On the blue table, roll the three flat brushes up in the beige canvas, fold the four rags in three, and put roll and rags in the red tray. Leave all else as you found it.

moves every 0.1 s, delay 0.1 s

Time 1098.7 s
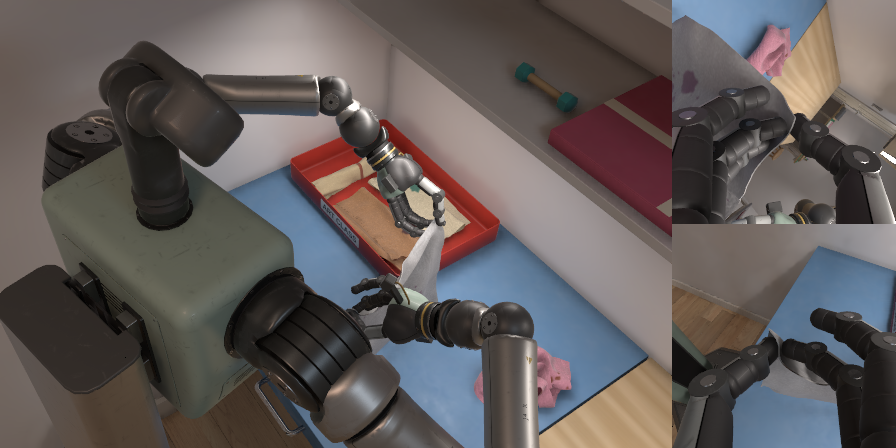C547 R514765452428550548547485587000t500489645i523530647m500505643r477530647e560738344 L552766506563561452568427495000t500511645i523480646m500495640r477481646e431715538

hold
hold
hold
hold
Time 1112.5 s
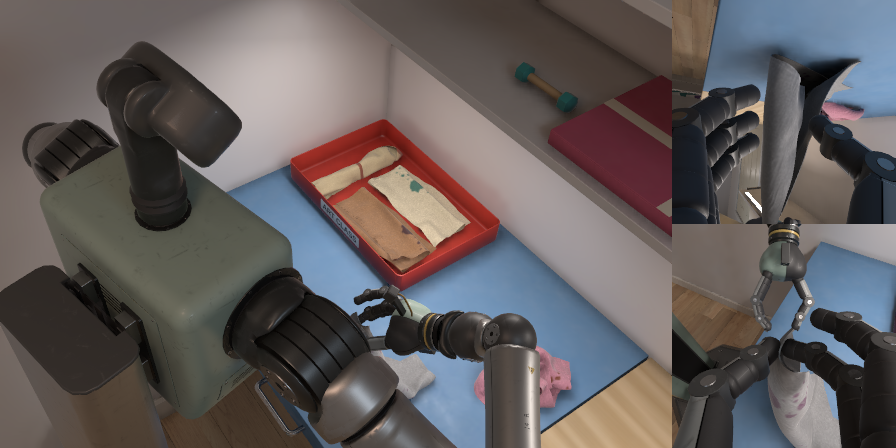C547 R515768448428550548547485587000t500489645i523530647m500505643r477530647e559735340 L487805466568562461549500587040t500530645i523472647m500472647r477472647e371733520

hold
hold
hold
hold
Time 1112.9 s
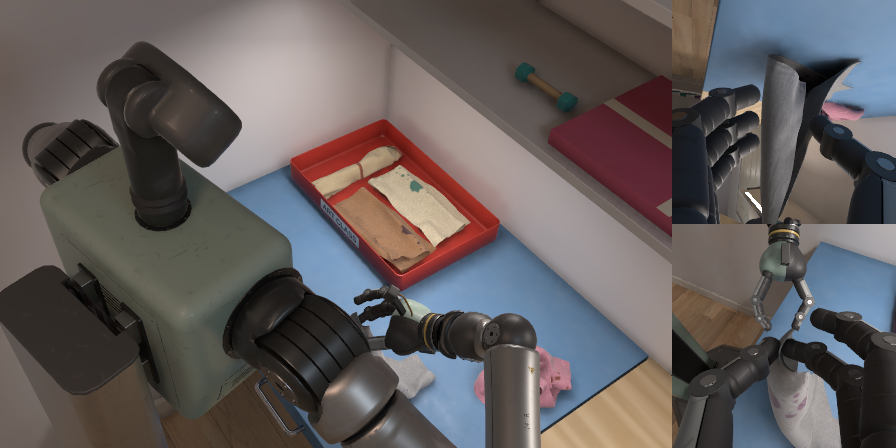C547 R515768448428550548547485587000t500489645i523530647m500505643r477530647e559735340 L487805466568562461549500587040t500530645i523472647m500472647r477472647e371733520

hold
hold
hold
hold
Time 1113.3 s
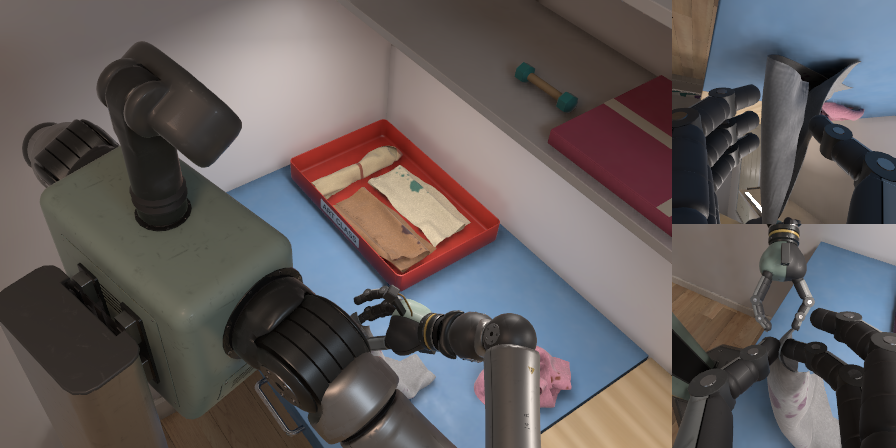C547 R515768448428550548547485587000t500489645i523530647m500505643r477530647e559735340 L487805466568562461549500587040t500530645i523472647m500472647r477472647e371733520

hold
hold
hold
hold
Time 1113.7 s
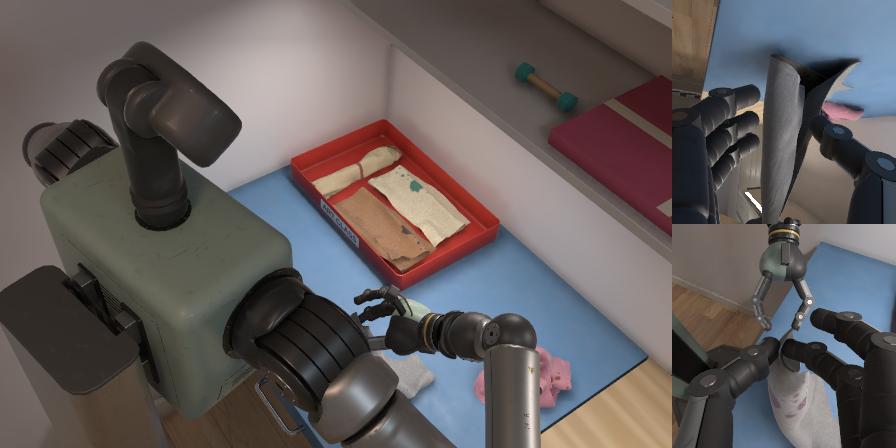C547 R515768448428550548547485587000t500489645i523530647m500505643r477530647e559735340 L487805466568562461549500587040t500530645i523472647m500472647r477472647e371733520

hold
hold
hold
hold
